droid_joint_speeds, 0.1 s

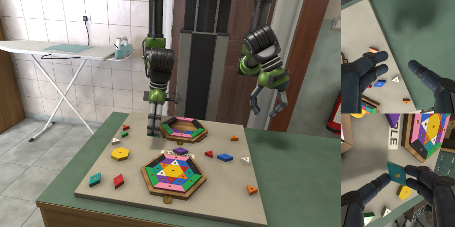R joints -15 -1 110 -5 -111 4, 521 -128 907, 62 3 -78, 77 18 61, 21, tips 0 -20 145, 12 18 147, -12 19 146. L joints -9 -5 128 -40 -105 -123, 422 233 980, 0 0 -100, 44 90 0, 31, tips 0 24 146, 12 -24 147, -12 -23 147. Torso joints 684. Base. Camera 1164 6 1307, -89 -11 -45, -15 99 5

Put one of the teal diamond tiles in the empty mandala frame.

[0.16, -0.08, 0.10, 1.10, 0.03, 1.71, 0.95, 0.000, 0.000, 0.000, 0.000, 0.000, 0.000, 0.000, 0.000, 0.000, 0.00, 0.00, 0.00, 0.00, 0.00, 0.00, 0.76, 0.000, 0.000, 0.000, 0.000, 0.000, 0.000, 0.000, 0.000, 0.000, 0.000, 0.000, 0.000, 0.00]
